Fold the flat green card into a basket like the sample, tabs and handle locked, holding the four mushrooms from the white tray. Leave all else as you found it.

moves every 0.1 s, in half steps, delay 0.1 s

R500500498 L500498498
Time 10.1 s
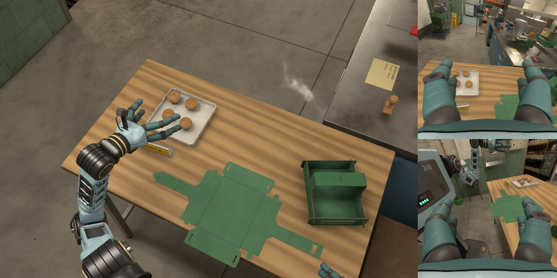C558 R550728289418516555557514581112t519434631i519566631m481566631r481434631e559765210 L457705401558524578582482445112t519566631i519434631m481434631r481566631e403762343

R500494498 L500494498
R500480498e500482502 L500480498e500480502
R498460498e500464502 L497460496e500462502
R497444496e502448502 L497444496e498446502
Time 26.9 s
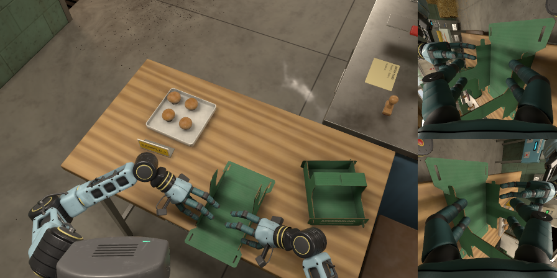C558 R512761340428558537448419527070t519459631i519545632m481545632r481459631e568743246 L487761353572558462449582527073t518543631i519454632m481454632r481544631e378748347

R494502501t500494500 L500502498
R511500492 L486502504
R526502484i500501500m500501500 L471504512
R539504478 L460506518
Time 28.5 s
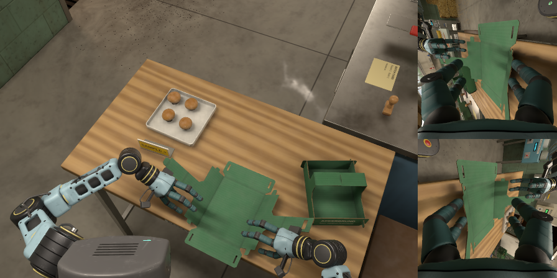C558 R524763334428558538449418527080t519452631i519548632m481548632r481453631e571737237 L474763360573557462449582526080t518548631i519452631m481452631r481548631e369743343

R507508493514522488500 L479488495
R511512492520530483500 L479474495
R513514492523536480500 L485458496
R516514496525538478500t500504499i500496499m500496499r500505497 L491446495
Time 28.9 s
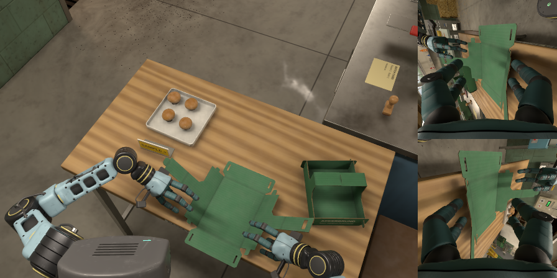C558 R526765334438559551446420527080t519452631i519548632m481548632r481453631e571733231 L471761360573557462449582526080t518548631i519452631m481452631r481548631e366741342

R515512504525536478500t500510489i500490488m500489488r500512486 L496438499
R516510512523532480500t500512486i500489487m500489487r500514485 L498436498
R517510522522528485500t500516483i500484483m500484483r500515484 L498434500
R518510528518526485500t500512487i500487486m500487486r500511488 L500434498
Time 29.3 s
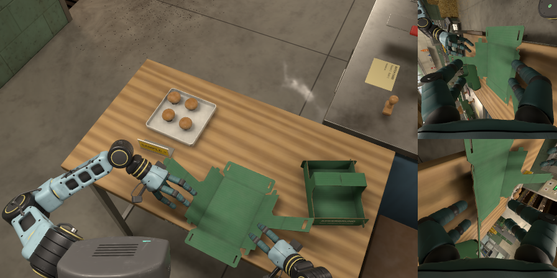C558 R530768335458557570442423528059t519463621i519538622m481538622r481464620e572726224 L470751360573557462449582527080t518548631i519452631m481452631r481548631e365738345

R518510530518526485500t500501500i500496499m500497499r500502500 L499434496
R521510531516528486500t500508497i500487495m500488495r500512494 L500432498
R523510531516528486500t500502499i500497499m500498499r500502499 L500434498
R523510531516528486500t500511493i500487493m500487493r500513493 L500434498
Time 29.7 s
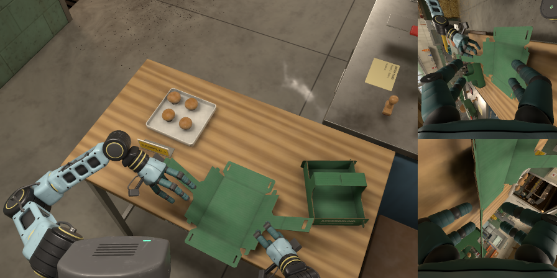C558 R533769341473552581440425529038t519473614i519526615m481527615r481474614e567734222 L471740360573558462449582527080t518548631i519452631m481452631r481548631e366736348

R523510531516526486500t500512492i500483489m500483489r500516490 L500440498
R521510531518526485500t500503497i500499496m500498496r500501497 L500448498e509484519
R521512531516526486500t500501499i500499498m500498498r500501499 L498464498e504486514
R518512528514524486500t500498502i500505502m500505502r500495503 L498480498
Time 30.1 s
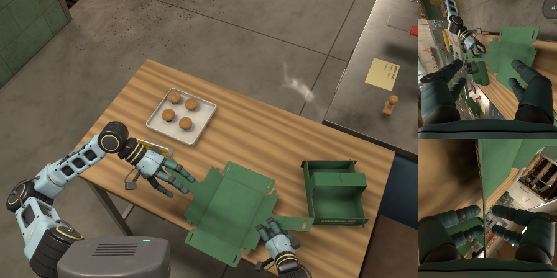C558 R537771347490546588439427531018t519482608i519515607m481516607r481485607e556747222 L471730360572557462449582527080t518548631i519452631m481452631r481548631e369733352

R513508522512520488500
R510504515509514493500t500504501i500496501m500496501r500504501
R505502507t500505500
Rt500505500i500495500r500505500
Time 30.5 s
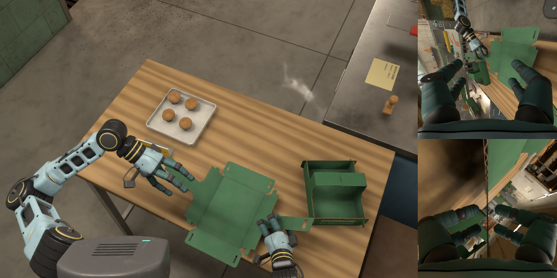C558 R540772351502540592438429532019t519482609i519517609m481517609r481483609e545756224 L470728360573557462449582526080t518548631i519452631m481452631r481548631e369732353

Rt500505500i500495500m500495500r500505500
Rt500505500i500495500m500495500r500505500
Rt500505500i500495500m500495500r500505500
Rt500505500i500495500m500495500r500505500
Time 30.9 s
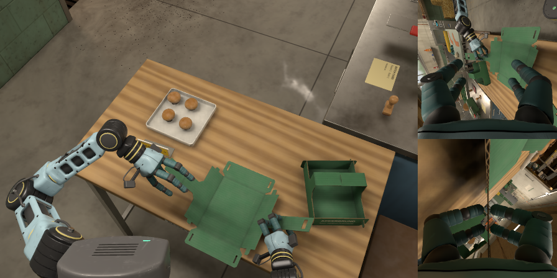C558 R540772351503540592438429533007t519489609i519511609m481511609r481489609e544757224 L470728360573557462449582526080t518548631i519452631m481452631r481548631e369732353

Rt500505500i500495500m500495500r500505500
Rt500505500i500495500m500495500r500505500
Rt500502498i500497497m500497497r500503497
Rt500506494i500490491m500490491r500510491
Rt500510489i500484483m500484483r500516483
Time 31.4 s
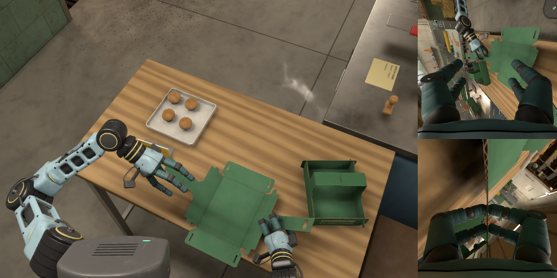C558 R540772351503540592438429533000t519493610i519508610m481507610r481493610e544757224 L470728360573557462449582526080t518548631i519452631m481452631r481548631e369732353

Ri500483484m500484484r500516484
Ri500485486m500485486
Rr500515487
Rt500509493
hold
R500498502499496496500
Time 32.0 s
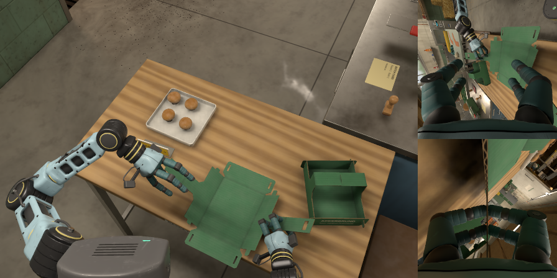C558 R540772351503540592438429533000t519494607i519506607m481506607r481494607e544757224 L470728360573557462449582526080t518548631i519452631m481452631r481548631e369732353

R499494510497490490500
R496490525493480483500
R494484541490468473500 L502498502
R489480552489460465500 L506498513500502500500
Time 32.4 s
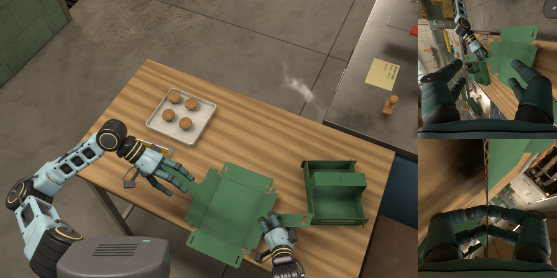C558 R540771354499542591431433530000t519494607i519506607m481506607r481494607e548756227 L470728360573557462449582526080t518548631i519452631m481452631r481548631e369732353

R488480556488456459500 L510500529500504500500
R483480553490452457500 L515500548500506500500
R477480552493450454500 L519500562500508500500
R470482547497450454500 L522498570500508500500
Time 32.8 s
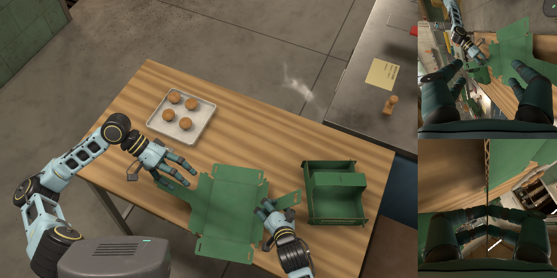C558 R537768363487549586413453514000t519494607i519506607m481506607r481494607e562749240 L472729366572557460450582527080t518548631i519452631m481452631r481548631e372733355

R466484543500450456500 L525498573500508500500
R461488538504450455500 L525498573502508500500
R459490534506450457500 L525498575502508500500
R458492530508450460500 L525500573502508500500
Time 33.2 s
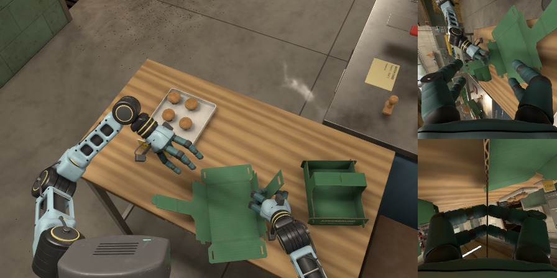C558 R531766371477554581403477488000t519494607i519506607m481506607r481494607e568744252 L477728378569557456452582530080t518548631i519452631m481452631r481548631e383733362

R459494526509452464500 L523504571502506500500
R463496524510452472500 L519516562502504500500
R469498523507450481500e502484544 L515536544502504500500
R475498522504450489500 L510558525
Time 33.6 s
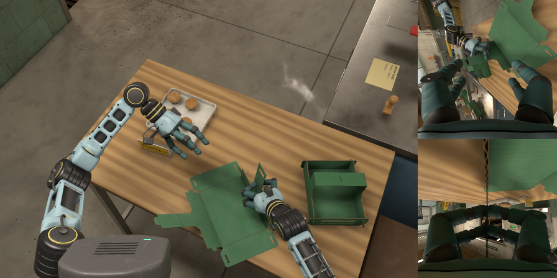C558 R525766376466556575408497460000t519494607i519506607m481506607r481494607e570740261 L480730390568557453453582532080t518548631i519452631m481452631r481548631e393731367

R477498522503450495500 L504576512
R477498522502450498500 L501586504
R475498522502450500500 L498590500
R475498520502454500500 L498592498
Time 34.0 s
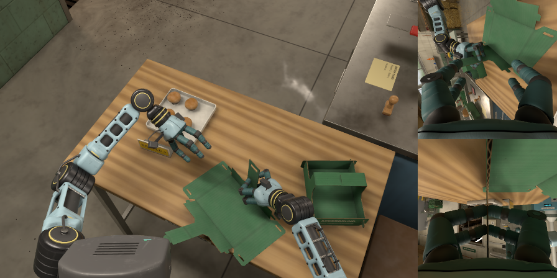C558 R521766379447557563423500436000t519494607i519506607m481506607r481494607e569738269 L482742392567557453454582533080t518548631i519452631m481452631r481548631e395734365

R476498518502458500500 L498592498
R481498511502466500500 L500590498
R487498506500476500500 L499588496
L499580496
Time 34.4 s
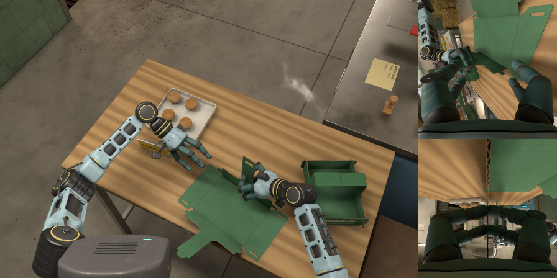C558 R517766382434556550440500420000t519494607i519506607m481506607r481494607e565739278 L481758393567557453454582533080t518548631i519452631m481452631r481548631e394740362

L499570496
L500556498e505508495
L500542498
L500526498
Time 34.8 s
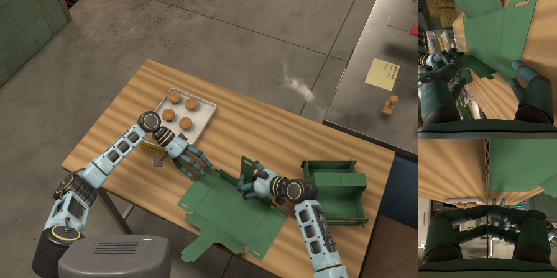C558 R516766382432556547443500418000t519494607i519506607m481506607r481494607e564738280 L481770392567557453454582533080t518548631i519452631m481452631r481548631e395743360

hold
L499504496
L499500496
hold
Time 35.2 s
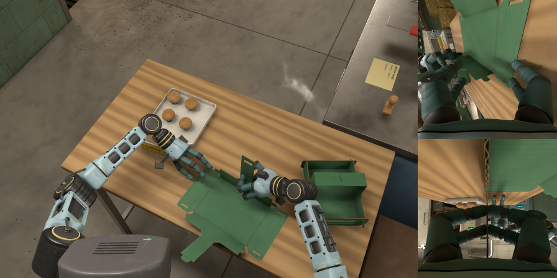C558 R516766382432556547443500418000t519494607i519506607m481506607r481494607e564738280 L481772392567557453454582533080t518548631i519452631m481452631r481548631e395743360

hold
R500500498i500485486m500486487r500515485
R500502498 L500502498
R500504498 L503510495
R500504498 L507518493
R500506498 L514518488
